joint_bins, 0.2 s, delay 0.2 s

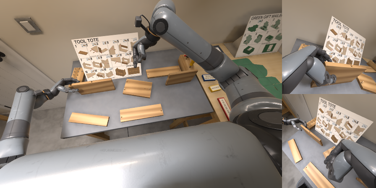R joints 41 45 -32 120 78 -93 59, 468 -47 313, -57 27 -77, 81 33 -48, 0, tips 23 43 81, 23 47 124, 6 44 75, -13 40 67. L joints 3 41 4 75 112 -61 -11, 539 340 112, 1 -91 -42, -100 -1 0, 40, tips 17 -19 123, 26 -75 124, 6 -75 124, -15 -75 121. Torso joints 844. Base. Head -9 62. Camera 113 -10 699, 46 -7 -89, -16 -99 0

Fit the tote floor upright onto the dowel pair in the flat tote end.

128 128 128 128 128 128 128 0 128 128 128 128 128 128 128 128 128 128 128 128 128 128 128 128 128 128 128 73 128 127 128 128 130 128 128 130 128 128 130 128 128 128 128 128 128 128
